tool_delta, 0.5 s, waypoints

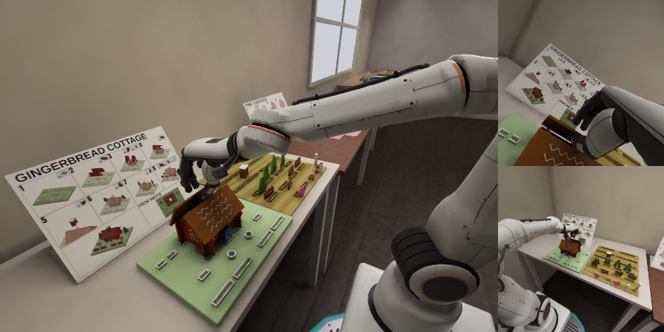R -156 328 516, -30 93 21, -75 -37 54, 18, tips 21 46 176, 34 86 178, 9 86 177, -14 58 93, -31 56 83. Base. Camera 482, -2 46 89, 100 5 0

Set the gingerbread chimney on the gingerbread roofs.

R500494492500500500501t500499500i500500500m500500500r500499501l500499501 B500500500
